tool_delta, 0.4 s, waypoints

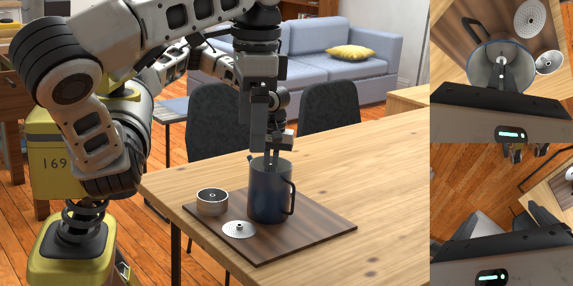R 60 265 737, 0 100 0, -8 0 100, 110. L 169 605 1342, 0 100 0, -97 0 23, 9. Base. Camera 1507, 1 36 93, 100 -2 0

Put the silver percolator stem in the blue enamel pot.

R500500500 L501500507500500500491 B500500500
